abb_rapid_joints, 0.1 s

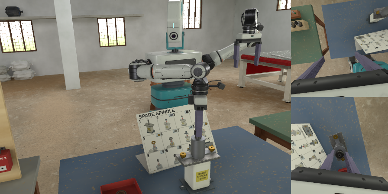R joints 99 20 -92 60 -84 95 -22, 587 -150 266, 0 0 -100, 88 -47 0, 43. L joints 145 58 -104 103 -53 115 -130, 342 300 477, 0 0 -100, 0 -100 0, 128. Torso joints 390. Base. Camera 1348 -641 689, -91 31 -29, 33 94 -4
T_ROB_R: MoveAbsJ [98.5,19.7,-92.2,59.8,-83.6,94.7,-21.8], vmax, fine, tool0;
T_ROB_R: g_MoveTo 42.6;
T_ROB_L: MoveAbsJ [144.7,58.2,-103.8,103.4,-53.2,115.0,-130.0], vmax, fine, tool0;
T_ROB_L: g_MoveTo 128.0;
Set_torso [390.1];
Set_base [0.0,0.0,0.0];

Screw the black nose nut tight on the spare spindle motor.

T_ROB_R: MoveAbsJ [98.0,19.9,-91.2,60.0,-84.5,95.1,-51.5], vmax, fine, tool0;
Set_base [-0.2,0.0,0.0];
